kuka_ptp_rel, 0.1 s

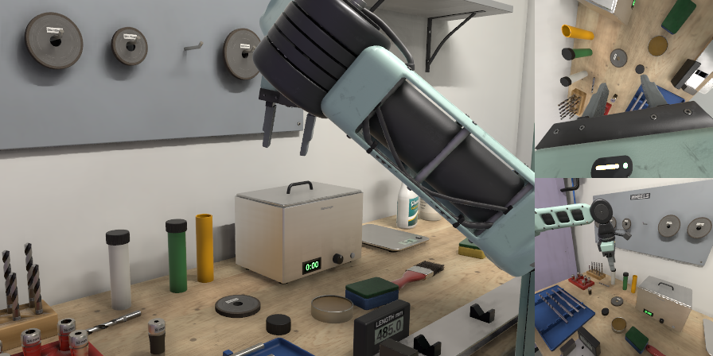R joints 42 51 -103 88 -119 -90 7, 184 -641 1230, -2 -26 -97, -59 79 -20, 57. Torso joints 691. Camera 769 -9 1311, -64 -75 -16, -76 65 0

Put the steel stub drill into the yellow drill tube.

PTP_REL {A1 1.34, A2 1.28, A3 2.29, A4 -1.55, A5 1.84, A6 -0.93, A7 4.66}
GRIP(51.0)
